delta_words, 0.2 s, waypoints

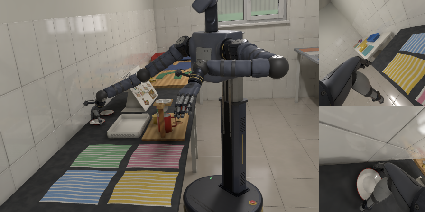R -477 689 1904, 0 100 0, -58 0 81, 96, tips 15 -17 121, 21 112 121, 4 111 123, -12 111 120, -28 109 99. L 64 423 1182, -14 97 -21, 52 26 82, 96, tips 15 12 123, 21 -104 125, 4 -106 126, -13 -106 122, -28 -104 102. Base. Camera 706, -3 31 95, 100 8 0

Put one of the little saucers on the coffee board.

R left 1 down 1 ccw 1 close 1t500509503i500491504m500491502r500492502l500494504 L right 0 cw 1 close 1t500500500i500498500m500500500r500501500l500499499 B501500500
